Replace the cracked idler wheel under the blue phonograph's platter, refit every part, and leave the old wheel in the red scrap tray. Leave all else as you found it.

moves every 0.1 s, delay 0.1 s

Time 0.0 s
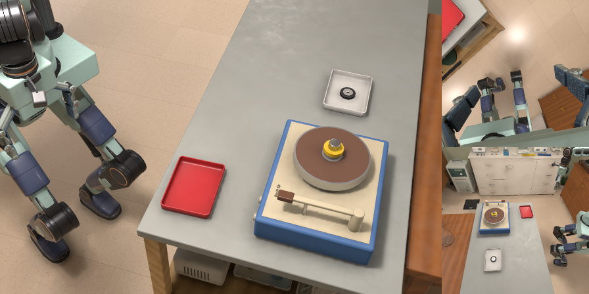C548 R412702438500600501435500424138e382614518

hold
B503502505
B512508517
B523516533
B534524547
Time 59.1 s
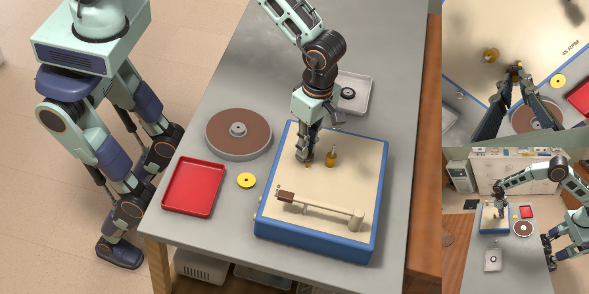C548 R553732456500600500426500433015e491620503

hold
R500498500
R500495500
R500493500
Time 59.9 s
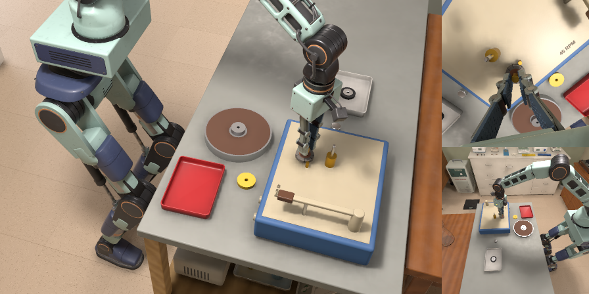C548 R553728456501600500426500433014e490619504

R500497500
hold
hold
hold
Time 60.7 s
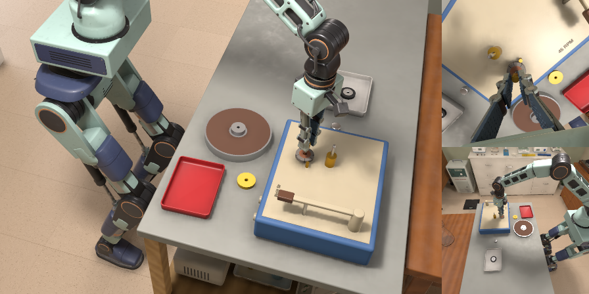C548 R554725458500600500426500433014e490617505

R512498535
R510514529
R506525517
R503527506
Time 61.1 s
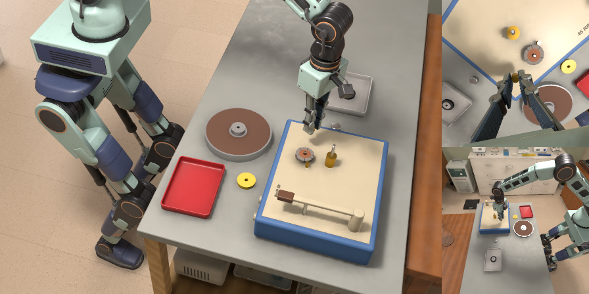C548 R557726469500600499426499433014e491615511

R501523502
R500516500
R500510500
R500504500
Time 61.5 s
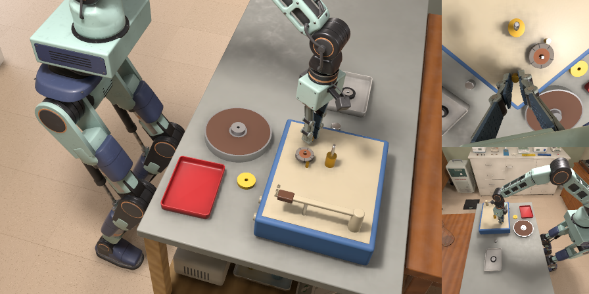C548 R558736471500600500426500433014e494619510

hold
hold
R500501500500500500515
R500500500
hold
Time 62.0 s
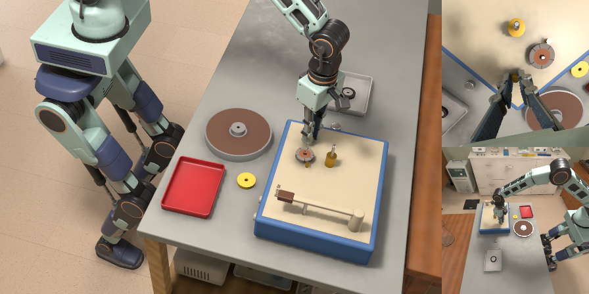C548 R558736471500600500426500433015e494620510

R500497500500500500536
R500487500
R500475498
R497465493
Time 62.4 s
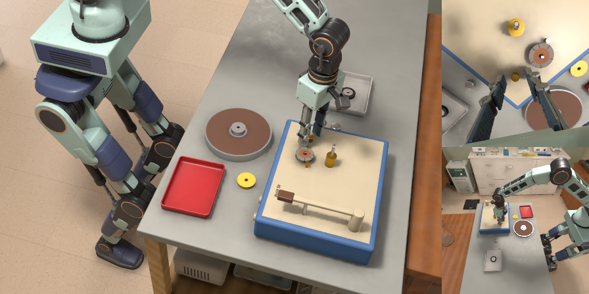C548 R558734471500600500426500433047e494619511

R494464485
R491480474
R489500467
R490516473
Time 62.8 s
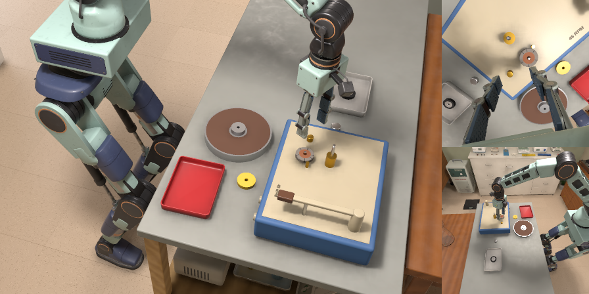C548 R556721464500600500426500433059e489614509

R495519483
R498513494
R499505498
hold
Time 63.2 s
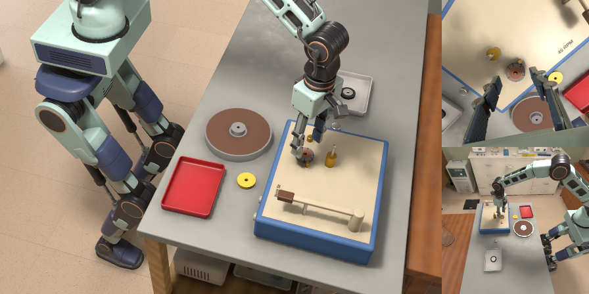C548 R553727456500600500426500433059e490618504

hold
R500508501
R500515501
R500517500
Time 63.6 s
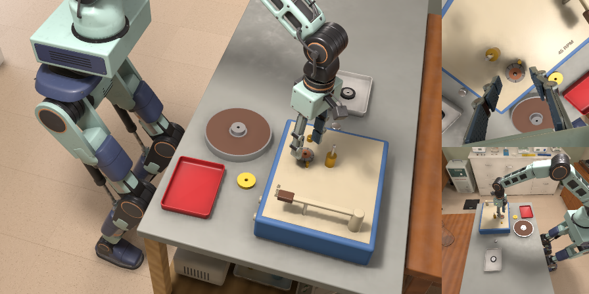C548 R553728456500600500426500433059e490619504

R501513500
R500508500
hold
hold
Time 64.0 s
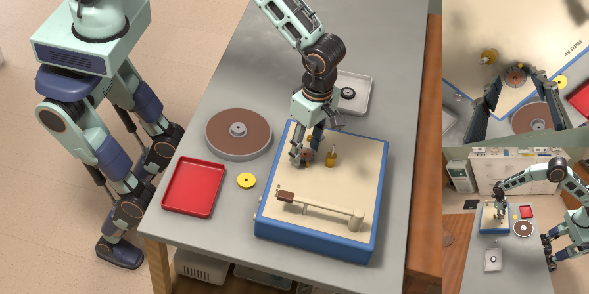C548 R553735456500600500426500433059e492621503

R500499500500500500479
hold
hold
hold
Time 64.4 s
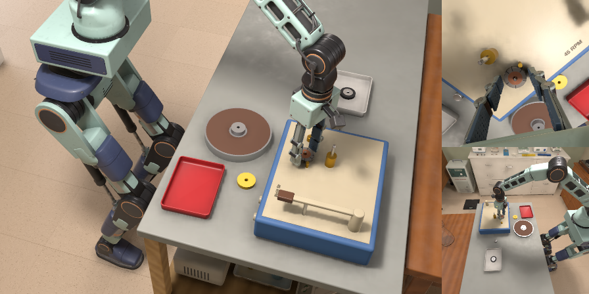C548 R553735456500600500426500433054e492621503

hold
hold
R500500500500500500494
hold
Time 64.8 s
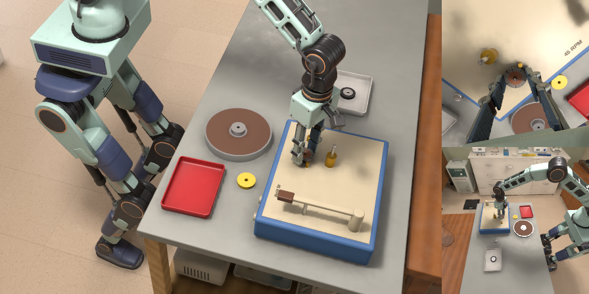C548 R553735456500600500426500433043e492621503

hold
R500492500
R500482500
R496474500
R490471499
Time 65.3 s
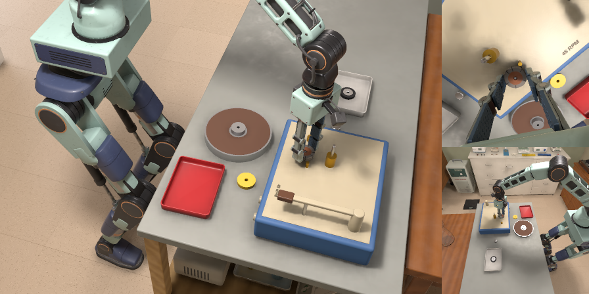C548 R553731456500600500426500433043e491620503

R475476496
R461485493
R452496492
R450505492
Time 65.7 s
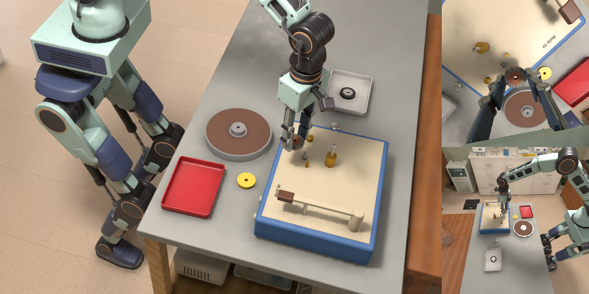C548 R543721455500600500426500433043e483610505

R451512492
R451515492
R452517492
R452519492
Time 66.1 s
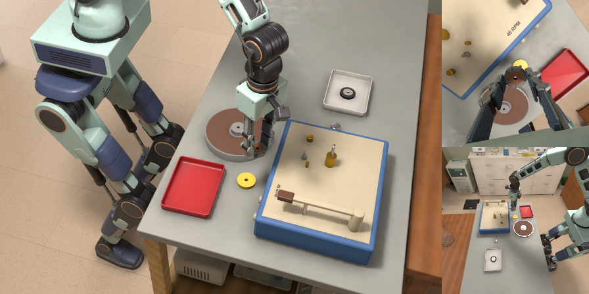C548 R521725452501600500426500433043e473602504

R453521493
R454522493
R457524493
R461525494
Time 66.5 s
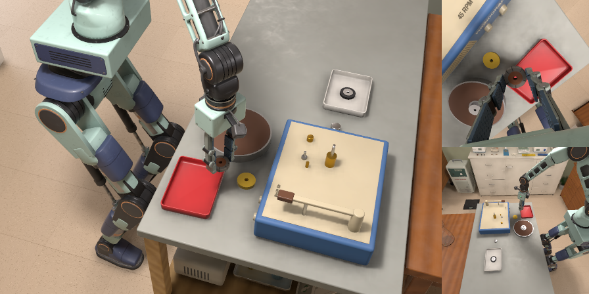C548 R500734449501600500426500433043e466600499

R472525495
R482522497
R492513499
R498504500
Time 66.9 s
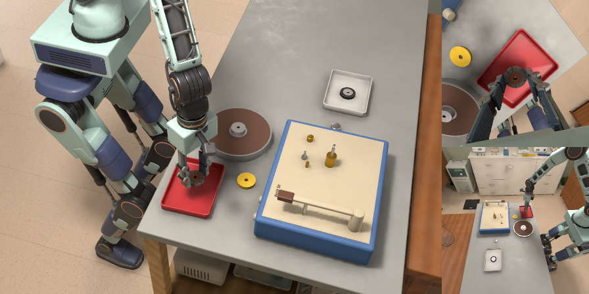C548 R487745447500600500426501433043e463603493

hold
hold
R501507502
R502513505
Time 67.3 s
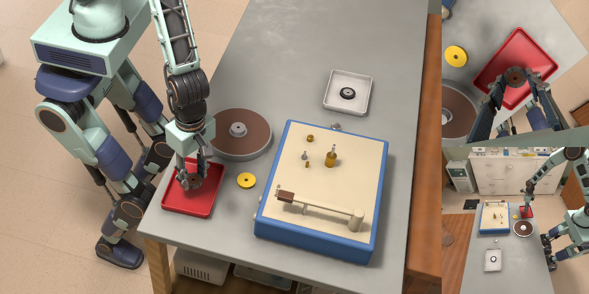C548 R487746447500600500426500433043e463604492

R502516504
R500514502
R500511500
R500508500
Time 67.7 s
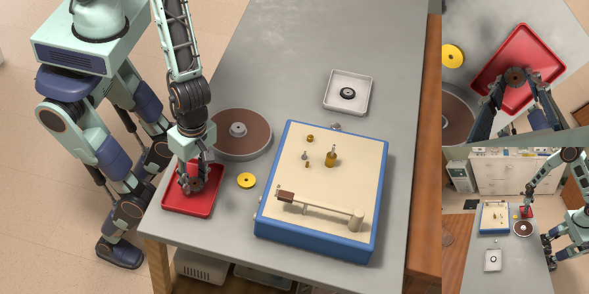C548 R487752448500600500426500433043e466607490

hold
hold
R500501500500500500515
R500500500
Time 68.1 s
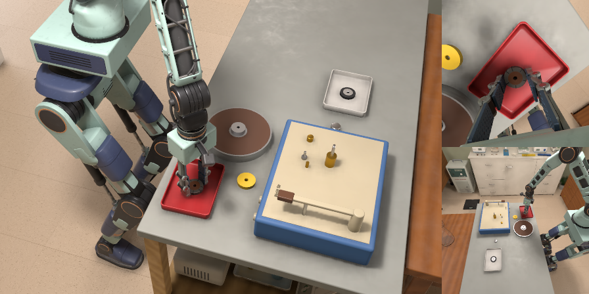C548 R487754448500600500426500433043e466608489

hold
R500497499500500500510
R500487500
R502476501
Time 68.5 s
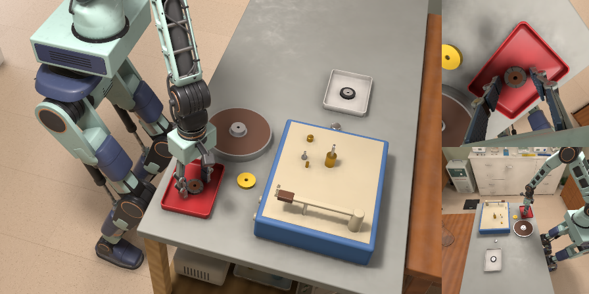C548 R487754448500600500426500433060e466608489

R511470509
R522469518
R532475526
R538482530
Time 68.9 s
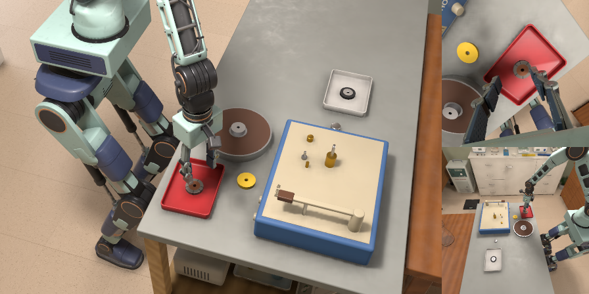C548 R492742452500600500426500433060e465601497

R541488532
R541491532
R542493533
R542494533
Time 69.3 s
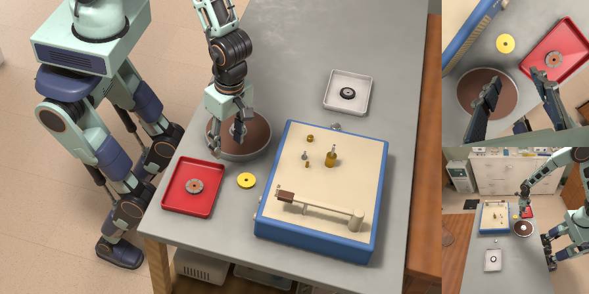C548 R509735465500600500426500433060e470599508

R542495533
R542496533
R542498533
R542498533
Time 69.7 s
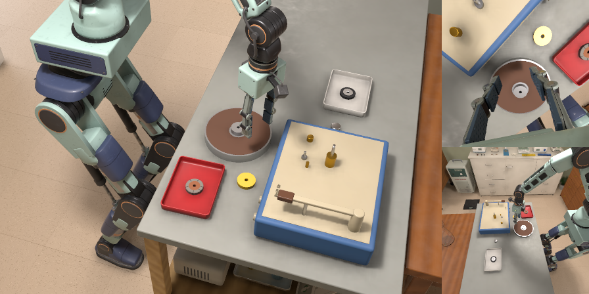C548 R528733480499600500426499433060e478600516

R542499533
R542499533
R542500533
R542501533
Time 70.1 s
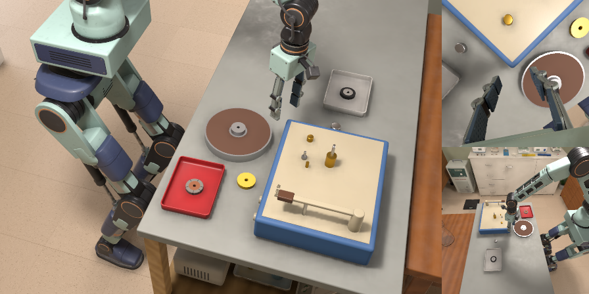C548 R546732494499600500426499433060e486605524

R542502533
R542503533
R542504533
R541505532
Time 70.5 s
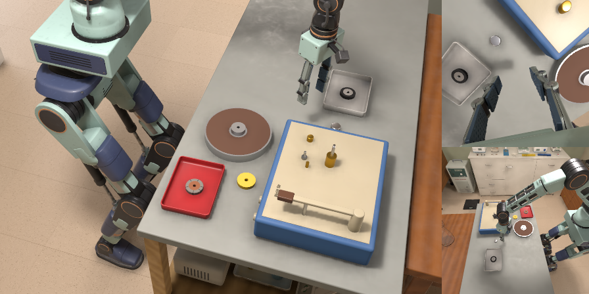C548 R563733507499600500426499433060e496614530

R541507532
R540510532
R538515531
R535519527
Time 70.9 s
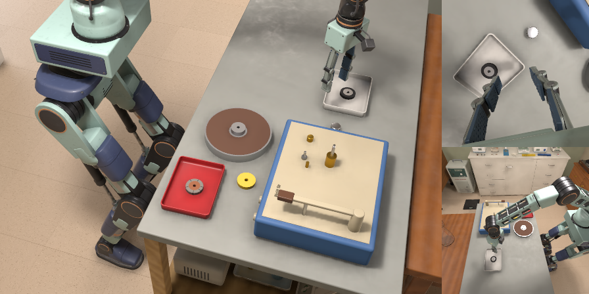C548 R583736522499600500426499433060e505628537

R525521518
R514521510
R506513504
hold
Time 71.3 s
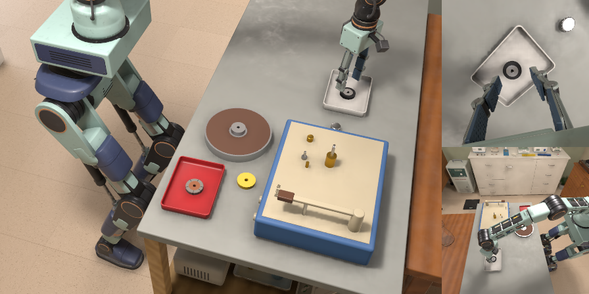C548 R594745531499600500426499433060e512645540

hold
R500499500
R500501500
R501508500
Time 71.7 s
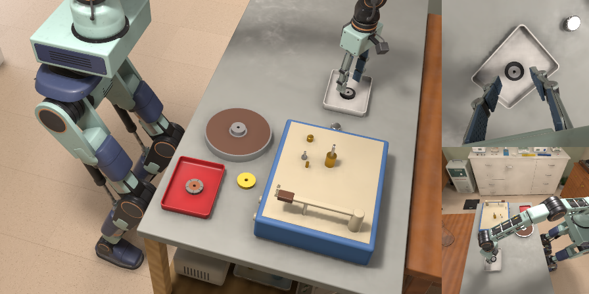C548 R594746531499600500426500433060e512646540

R502515500
R502518500
R501514500
R500508500
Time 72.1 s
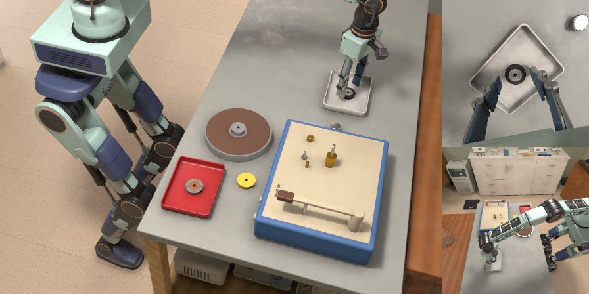C548 R595752531499600500426500433060e514650540

hold
hold
R500500500500500500477
hold
hold
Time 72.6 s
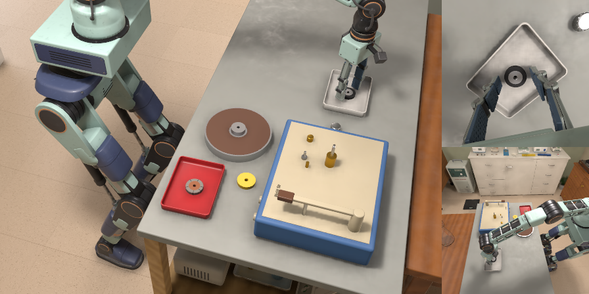C548 R595754531500600500426500433060e514651539

hold
hold
hold
R500500500500500500493
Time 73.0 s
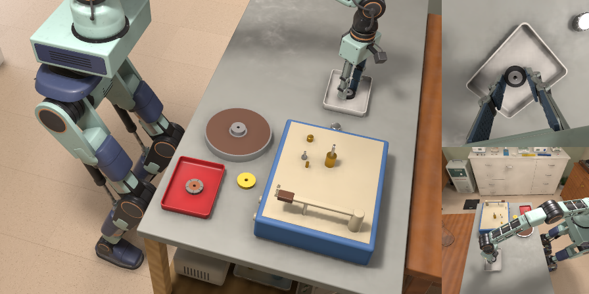C548 R595754531499600500426500433043e514651539

R500500500500500500504
hold
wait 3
R500489500
R499477498
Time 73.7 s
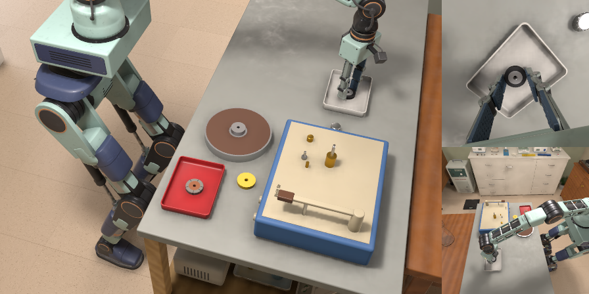C548 R595754531499600500426500433043e514651539

R493469487
R485470474
R480473464
R477478459
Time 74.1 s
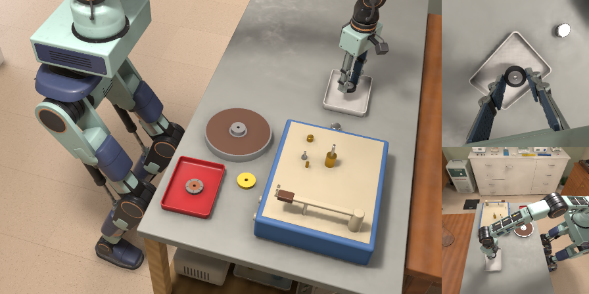C548 R592742526500600500426500433043e511640537

R476481457
R476482456
R476483457
R476484457
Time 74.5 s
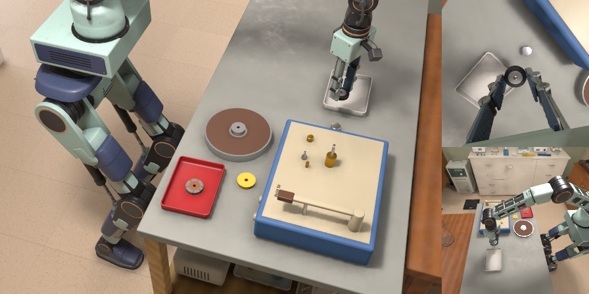C548 R582733507500600500426500433043e504627529

R476486456
R476487455
R476488456
R475489455
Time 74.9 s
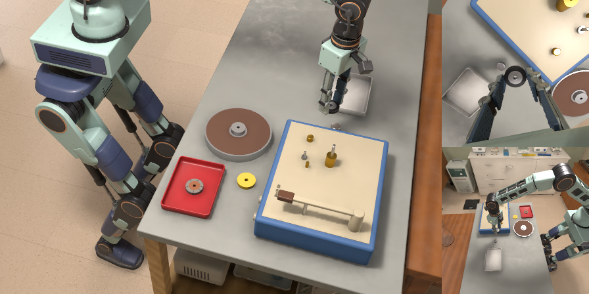C548 R571727488500600500426500433043e497619520

R475491455
R475493454
R476499456
R478506461
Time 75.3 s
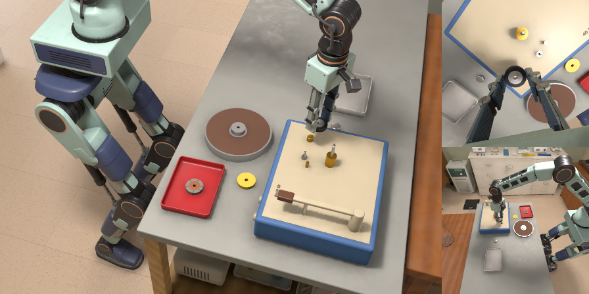C548 R560723468500600500426500433043e492616511

R486513474
R493516487
R498511496
hold
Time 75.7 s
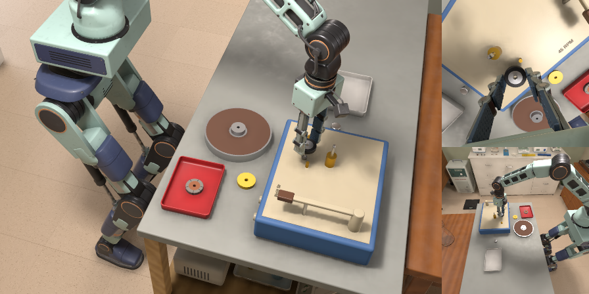C548 R553727456500600501426500433043e490618504

R500500500
hold
hold
R500501501
R500502501
